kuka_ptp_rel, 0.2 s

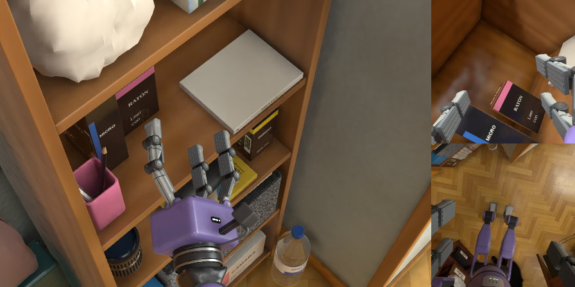R joints 154 55 -76 105 -51 99 -92, 419 33 594, 0 0 -100, 0 -100 0, 128. L joints -23 69 32 135 140 38 64, 516 461 420, 98 16 7, 16 -67 -72, 98. Torso joints 376. Camera 30 404 1267, 49 1 -87, 3 -100 0

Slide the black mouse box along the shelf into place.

L: PTP_REL {A1 9.06, A2 1.02, A3 -8.74, A4 0.29, A5 1.79, A6 11.34, A7 0.82}
